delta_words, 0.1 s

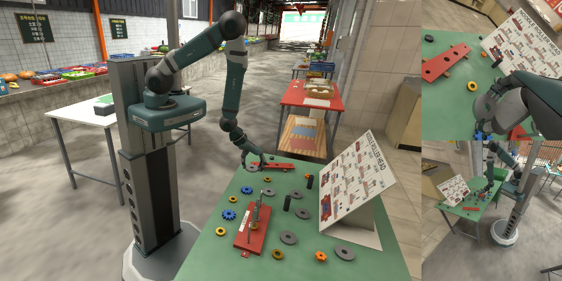R 190 557 880, 0 100 0, 98 0 -19, 49, tips 15 15 125, 24 79 126, 6 78 125. Base. Camera 652, 0 44 90, 100 -1 0

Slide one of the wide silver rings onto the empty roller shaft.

R left 3 up 14 near 53 cw 7 close 15t501512498i499493499m500494499
